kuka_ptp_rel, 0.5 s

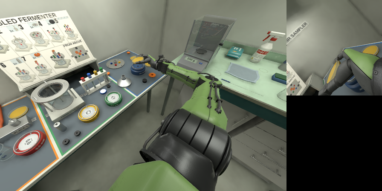R joints -6 72 75 16 160, 570 -549 139, 78 62 -9, 62 -78 -3, 96, tips 27 -17 120, 21 87 128, 4 153 102, -18 145 97. Torso joints 625. Base. Camera 101 -60 517, 43 -50 -75, -76 -65 0

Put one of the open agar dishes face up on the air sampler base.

PTP_REL {A1 7.86, A2 -7.95, A3 1.82, A4 -19.11, A5 -7.89}
